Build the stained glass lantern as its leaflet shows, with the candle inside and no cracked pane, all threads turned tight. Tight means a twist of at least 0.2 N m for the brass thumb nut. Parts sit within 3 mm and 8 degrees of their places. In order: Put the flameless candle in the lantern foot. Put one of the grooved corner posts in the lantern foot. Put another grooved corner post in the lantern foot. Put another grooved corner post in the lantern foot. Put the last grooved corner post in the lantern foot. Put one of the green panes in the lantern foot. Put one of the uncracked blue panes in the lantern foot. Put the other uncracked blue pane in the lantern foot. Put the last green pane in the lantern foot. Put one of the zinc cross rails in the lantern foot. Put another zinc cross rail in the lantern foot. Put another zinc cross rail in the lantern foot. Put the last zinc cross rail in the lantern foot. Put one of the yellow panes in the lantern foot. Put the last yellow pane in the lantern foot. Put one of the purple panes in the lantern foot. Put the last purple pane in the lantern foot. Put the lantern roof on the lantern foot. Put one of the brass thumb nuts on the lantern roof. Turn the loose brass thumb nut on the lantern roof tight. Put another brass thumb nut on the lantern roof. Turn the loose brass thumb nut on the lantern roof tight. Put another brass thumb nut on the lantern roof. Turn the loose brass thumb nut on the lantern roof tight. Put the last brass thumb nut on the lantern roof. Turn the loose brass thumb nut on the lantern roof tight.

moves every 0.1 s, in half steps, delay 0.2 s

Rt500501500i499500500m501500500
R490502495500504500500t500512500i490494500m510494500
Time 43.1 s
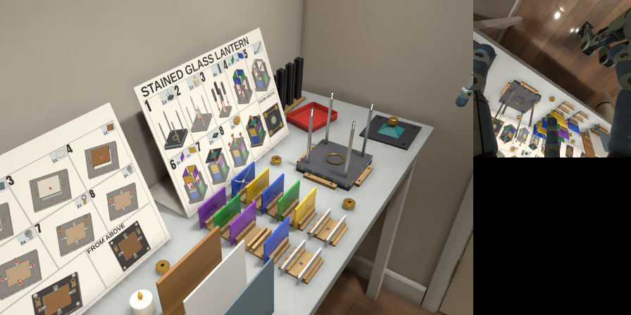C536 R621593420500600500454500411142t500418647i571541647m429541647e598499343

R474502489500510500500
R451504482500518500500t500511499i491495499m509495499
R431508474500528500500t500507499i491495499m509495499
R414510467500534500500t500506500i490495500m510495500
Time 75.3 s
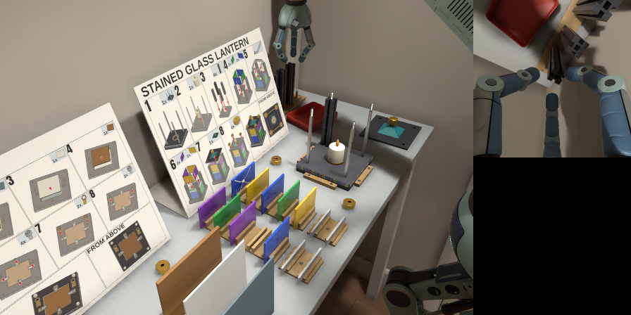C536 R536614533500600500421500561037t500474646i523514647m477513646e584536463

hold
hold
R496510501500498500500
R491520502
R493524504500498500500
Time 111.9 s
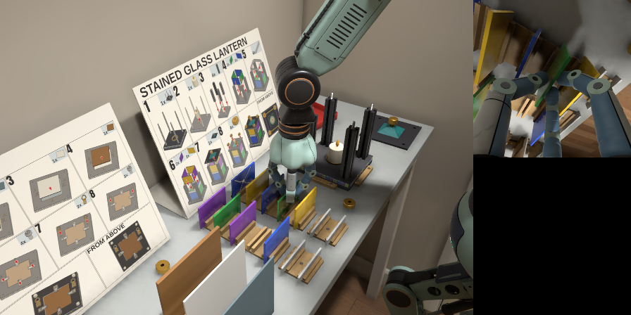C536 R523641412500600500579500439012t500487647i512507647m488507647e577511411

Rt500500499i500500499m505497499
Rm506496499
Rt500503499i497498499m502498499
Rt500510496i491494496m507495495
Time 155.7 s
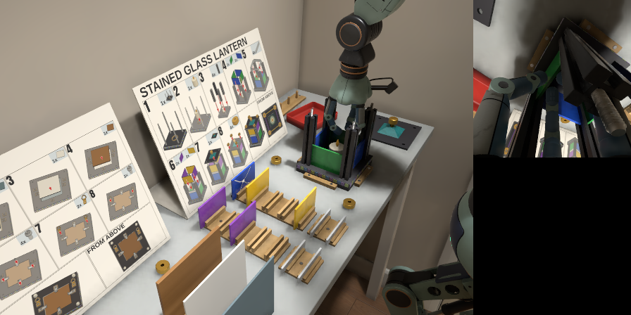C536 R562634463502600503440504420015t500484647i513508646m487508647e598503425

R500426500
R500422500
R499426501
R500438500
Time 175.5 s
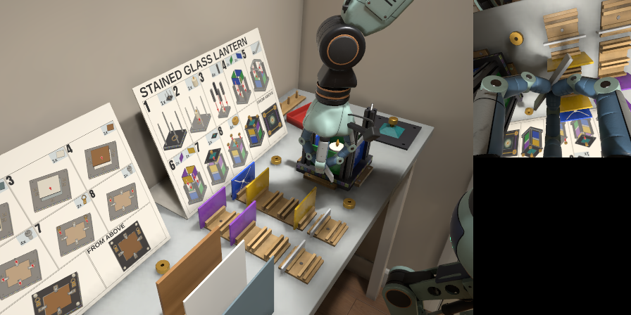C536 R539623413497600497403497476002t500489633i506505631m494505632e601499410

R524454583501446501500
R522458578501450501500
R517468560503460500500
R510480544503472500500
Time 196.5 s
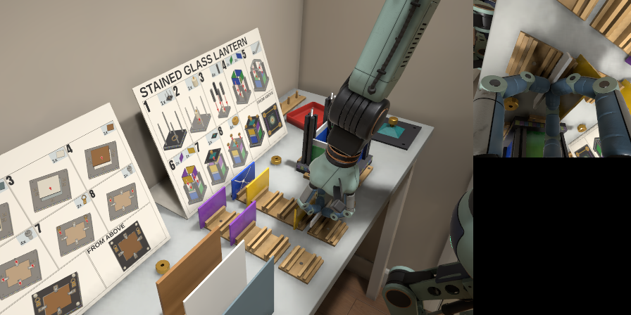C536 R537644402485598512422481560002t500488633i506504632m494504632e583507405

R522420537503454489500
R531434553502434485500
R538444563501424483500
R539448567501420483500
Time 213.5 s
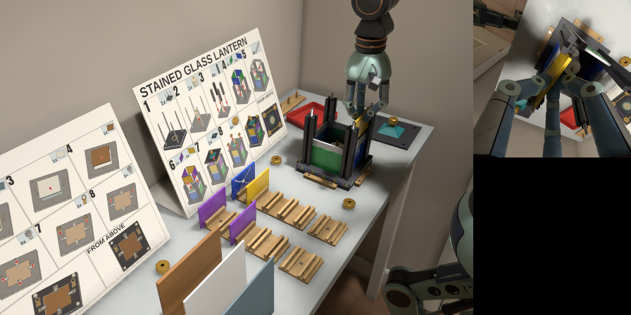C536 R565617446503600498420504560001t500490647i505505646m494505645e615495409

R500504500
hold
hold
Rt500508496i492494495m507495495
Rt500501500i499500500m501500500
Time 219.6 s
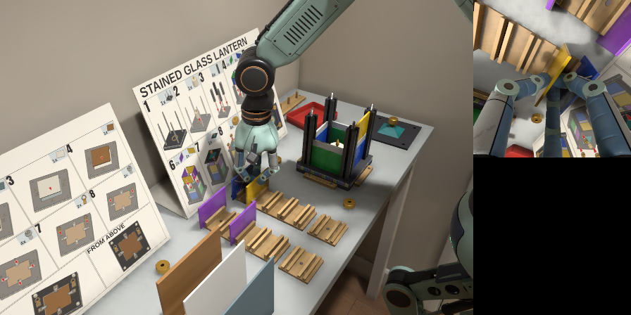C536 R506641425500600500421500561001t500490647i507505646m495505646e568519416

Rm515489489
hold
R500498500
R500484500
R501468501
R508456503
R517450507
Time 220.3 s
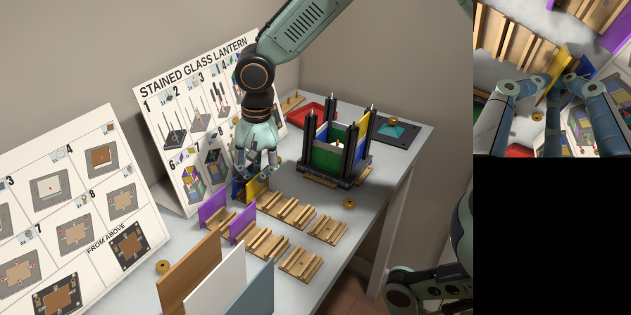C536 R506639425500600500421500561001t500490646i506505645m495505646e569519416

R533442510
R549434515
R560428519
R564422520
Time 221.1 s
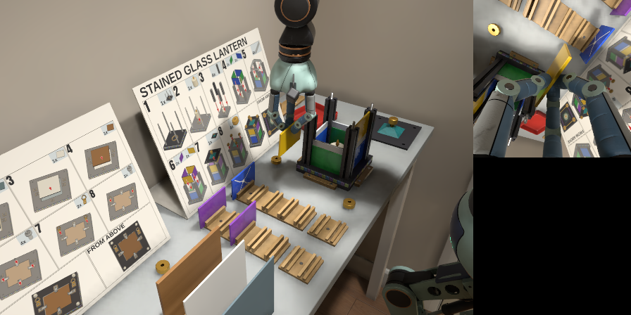C536 R525610432499600500421499561001t500490646i506505645m495505646e594502414

R552444566499500496500
R547454579
R538466584499500496500
R531476579497500494500
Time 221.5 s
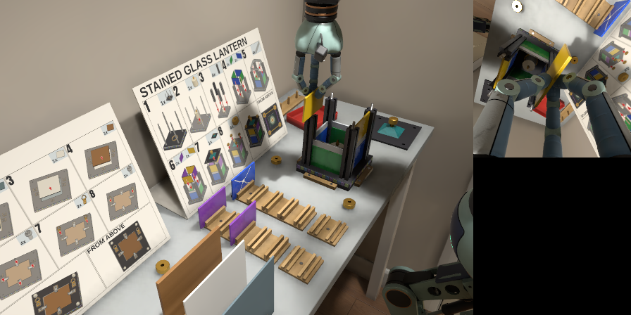C536 R538596444500600499421501561001t500490646i506505645m495505646e608497412

R524496565
R517512546
R510526526
R504528510m514490489
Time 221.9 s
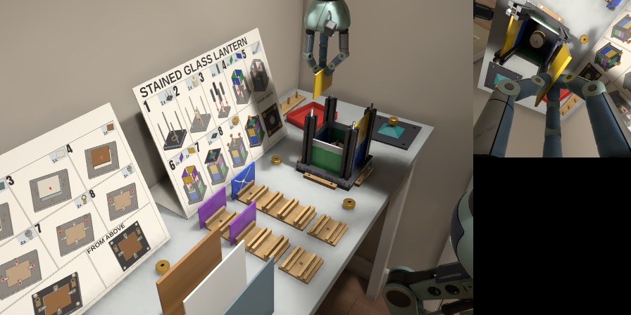C536 R544593459502600498421503561001t500490646i506505645m495505646e608497414

R500518503
R500506500
hold
hold
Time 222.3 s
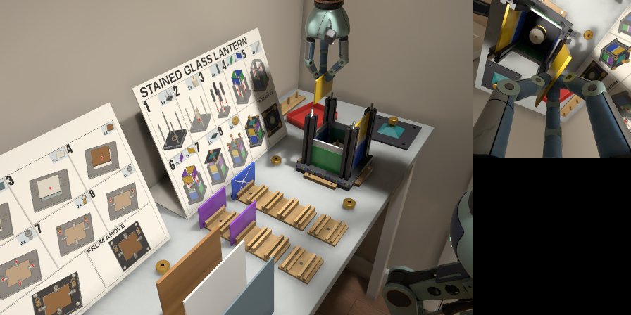C536 R545598461503600498421503561001t500490646i506505645m495505646e606498416

R499508499
R497518497
R497522497
R501522499
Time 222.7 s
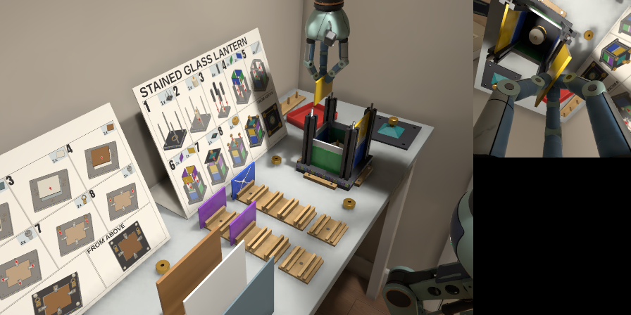C536 R545599461503600498421503561001t500490646i506505645m495505646e606498416

R503518500
R500514500t499515492m514491491
R499512501
R500512500
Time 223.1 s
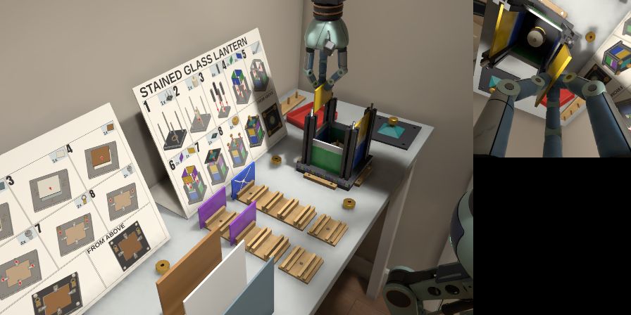C536 R545604461503600498421503561001t500490646i506505645m495505646e604499417

Rt499515492m514490490
hold
R500500500
hold
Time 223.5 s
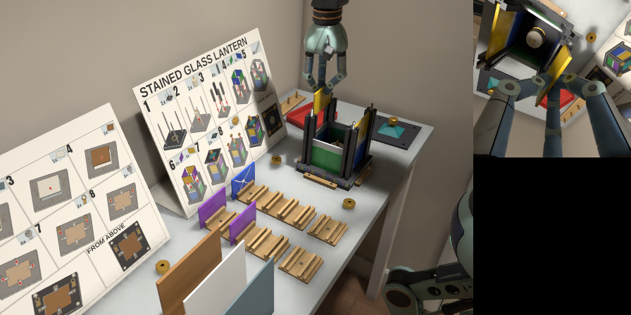C536 R545605461503600498421503561001t500491646i506505645m495505646e603499418

R500502500
R500516500t499514492i484490489
R500534500
R499546501t499514492i485490489m513490490
R500552503m515489488
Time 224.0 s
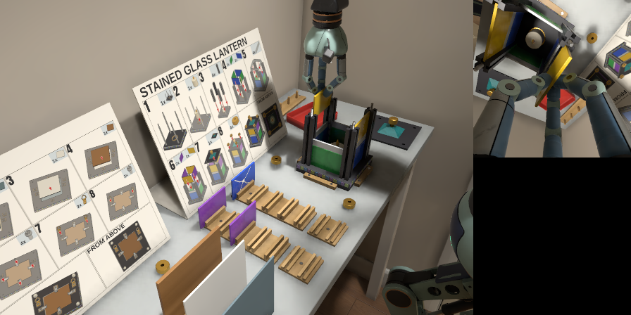C536 R545608461503600498421503561001t500491646i506505645m495505646e603500418

R501544501
R501530499
R501512499
R500504500
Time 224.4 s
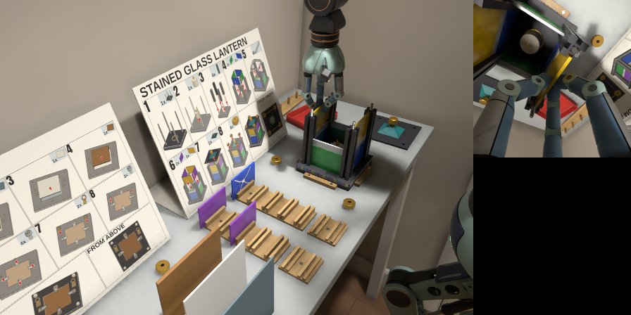C536 R545618461503600498421504561000t500491646i506505645m495505646e598502422

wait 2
Rt500511495i489492493m512492492
Rt500504499i496497498m504497498
Rt500499500i501500500m499500500
Rt500497500i503502500m497502500
Rt500495499i504502499m496502499
Rt500495499i504502500m494502500
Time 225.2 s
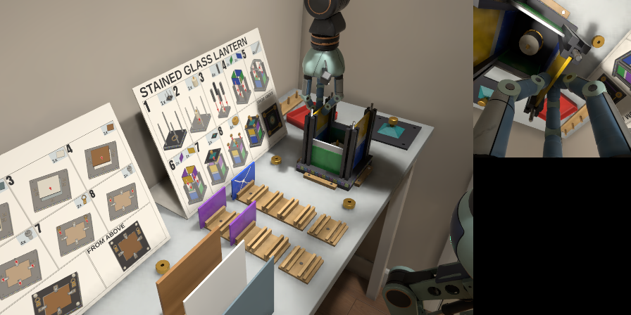C536 R545619461503600498421503561003t500489647i507506646m494506646e597502422

Ri504501501m494502501
Rt500499500i504501501m495501501
Ri503500501
hold
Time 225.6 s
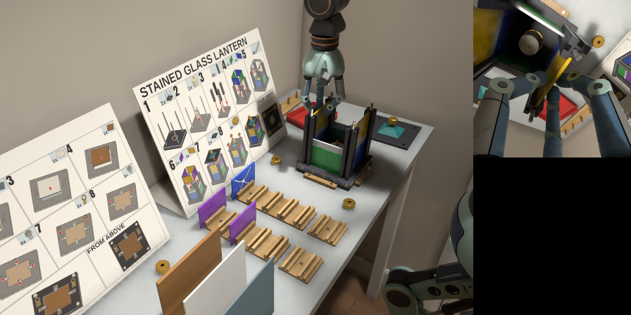C536 R545619461503600498421503561013t500484646i511508645m489508646e597502422

hold
R500482500
R500462500t500498500i502501500m498501500
R500446500
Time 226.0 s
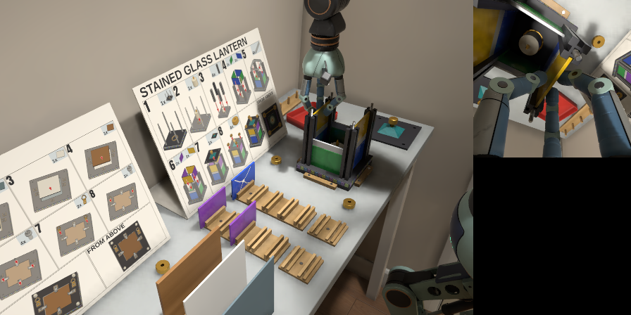C536 R545619461503600498421503561016t500484646i514508646m486508647e597502422

R499436499
R495442494
R492462485
R485484468500500500500
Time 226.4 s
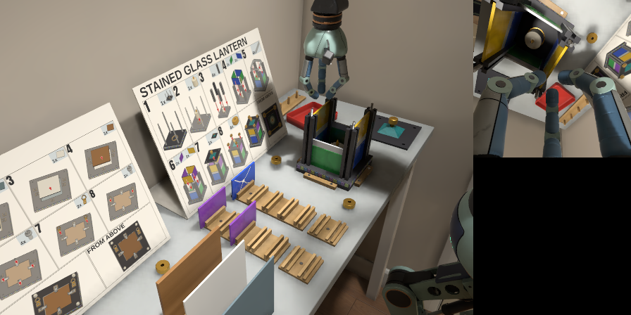C536 R545606461502600498421503561019t500482646i515509646m485509647e602500418

R474506451501500501500
R462518432503500503500
R456524418
R452528417500500503500
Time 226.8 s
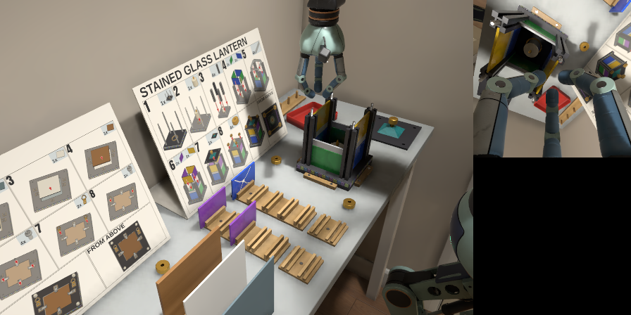C536 R540604452502600499421502561020t500482646i515509646m484509647e604499416

R448532418500500503500
R443536422
R437540425
R437540427
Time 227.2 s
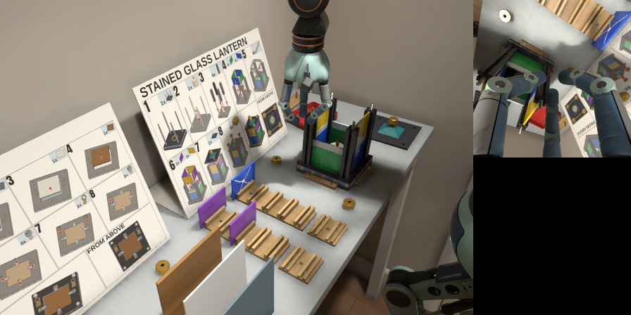C536 R529611434501600501421500561020t500482646i515509646m484509647e599500414

R436540426
R437540430
R436542429
R436540429
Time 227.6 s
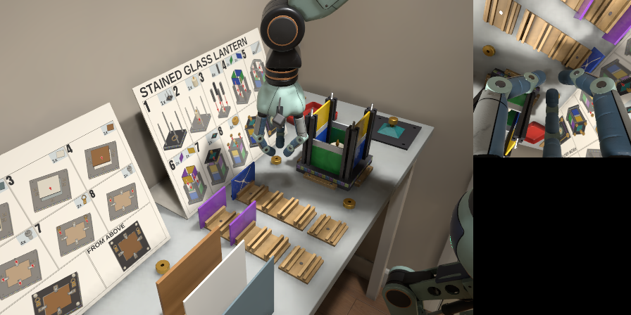C536 R516619418501600501421500561020t500482646i515509646m484509647e587505412

R440538430
R449536441
R457534453
R473532470
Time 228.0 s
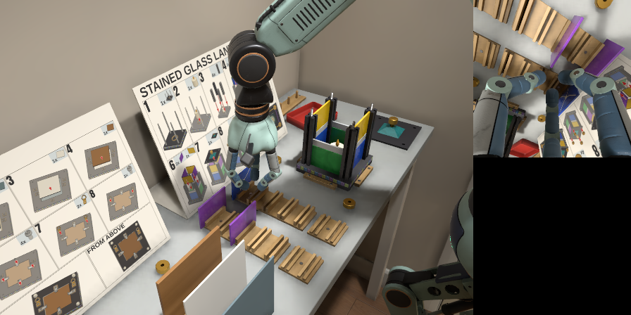C536 R502628403501600500421501561020t500482646i515509646m484509647e573514407

R488528487
R497518497
hold
hold
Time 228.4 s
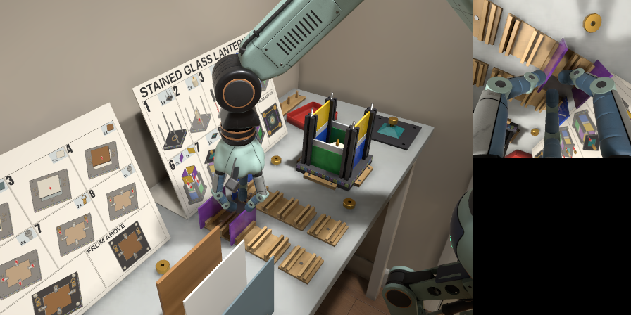C536 R497634397501600500421501561020t500482646i515509646m484509647e566520404

hold
R500508500
R501516499
R501520499
R500522500
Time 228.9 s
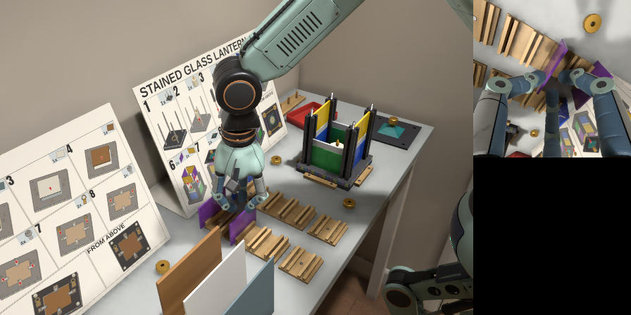C536 R497635397500600500421500561020t500482646i515509646m484509647e566520404

R500520500
R500518500
hold
hold
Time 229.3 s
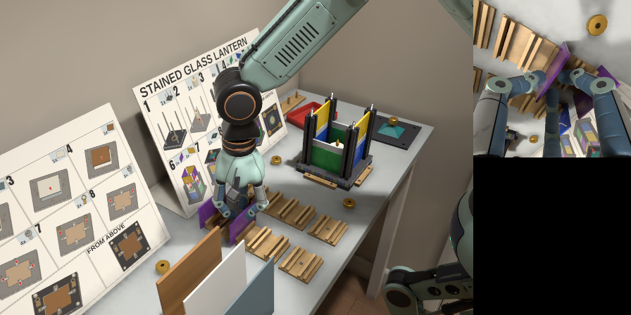C536 R497640397500600500421500561020t500482646i515509646m484509647e564522404

Rt500504500i496498500m504497500
R500500500
Rt500504500m504497500
Rt500504500i496498500m505497500
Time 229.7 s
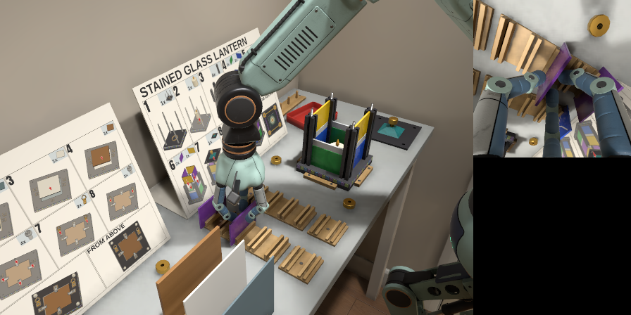C536 R497641397500600500421500561019t500483646i515509646m485509647e563523404

Rt500504500i496498500m505498500
Rt500504500i496498500m505497500
Rt500499500i496497500m505497499
Ri501500500m506496499
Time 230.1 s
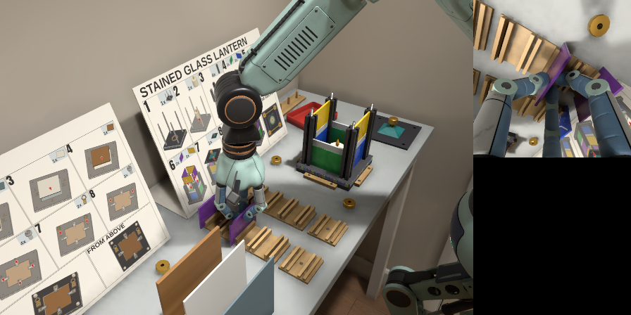C536 R497641397500600500421500561008t500488647i510506647m490506647e563523404

Rt500506497i494496496m507495495
Rt500513494i488493492m512492491
Rt500517492i483490488m516490487
Rt500514492
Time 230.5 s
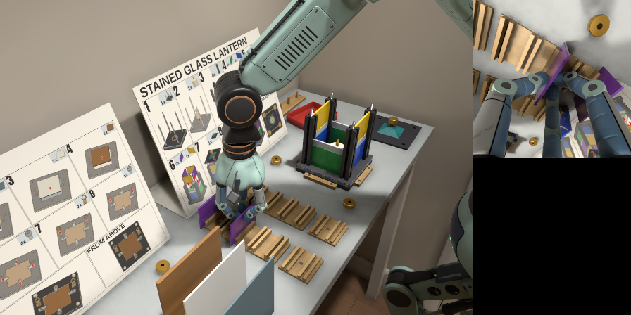C536 R497641397500600500421500561004t500487647i509505646m494504647e563523404

Rt500513493
Rt500513493i485491490
Rm514490489
R500498500
R500484500
R501466501501498501500
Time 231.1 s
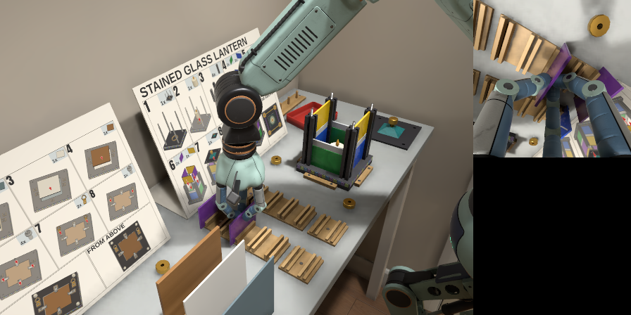C536 R497641397500600500421500561000t500490646i507505645m495504646e563523404

R507458507501494501500
R515458513500486500500
R531458528499472499500
R549456545500456497500
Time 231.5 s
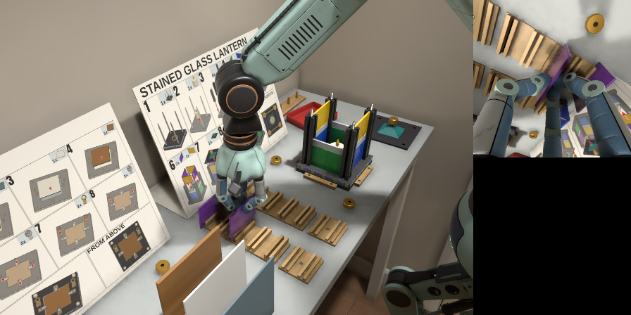C536 R498635398500600501420499560000t500490646i506505645m495504646e566520404

R561452555501444499500
R566448561501440499500
R570446563502438496500
R569446562502438496500
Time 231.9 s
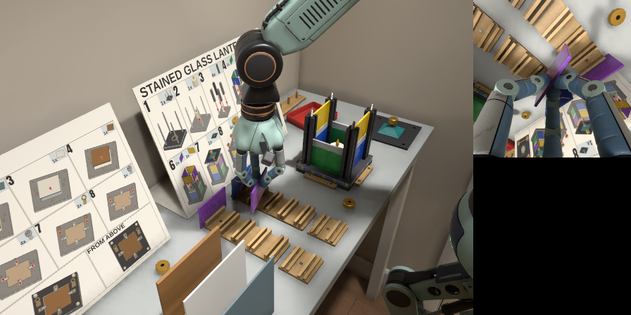C536 R507625406500600500405500533000t500490646i506505645m495504646e577511408

R568446563502436496500
R569446564502436496500
R569446564502438496500
R570444563502438496500m514491490
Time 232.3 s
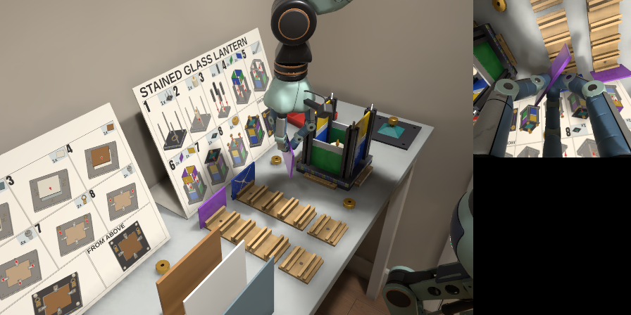C536 R523614420500600501401501485000t500490646i506505645m495504645e593502411

R566448561502440496500
R562452557502444496500
R551462548502454496500
R538474536502466496500m515490489
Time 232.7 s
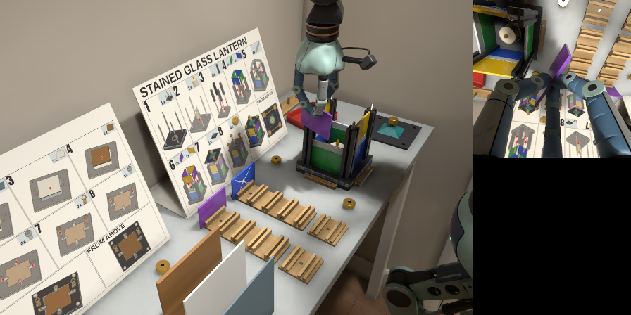C536 R538602434501600502419502442000t500490646i506505645m495504646e609497410

R522494521500478497500
R511512512500488497500
R505512506
R501504501
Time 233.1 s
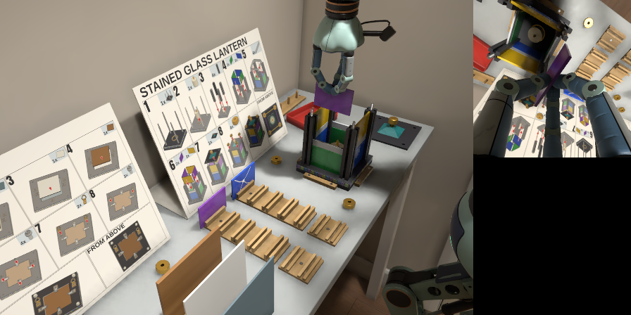C536 R547596442502600503438503422000t500490646i506505645m495504646e616495408

hold
hold
R500512500
R501524499
